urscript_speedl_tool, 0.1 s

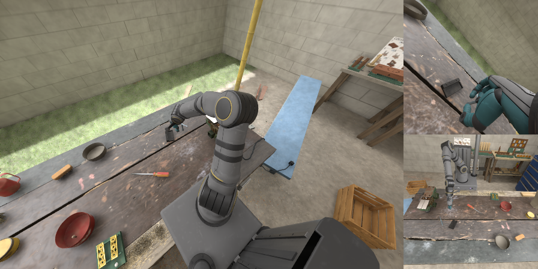R -154 602 518, 7 100 -4, -56 7 83, 8, tips 14 25 90, 15 54 92, 5 37 62. Base. Head -38 52. Camera 1560, 0 78 62, 100 0 0

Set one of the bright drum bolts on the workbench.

speedl(in_tool([-0.276, -0.053, -0.018, 0.08, 0.01, 0.52]), a=5)
rq_move(229)
set_thumb([0.000, 0.000, 0.000])
set_index([0.000, 0.000, 0.000])
set_middle([0.000, 0.000, 0.000])
set_base([0.000, 0.000, 0.00])
set_head([0.00, 0.00])
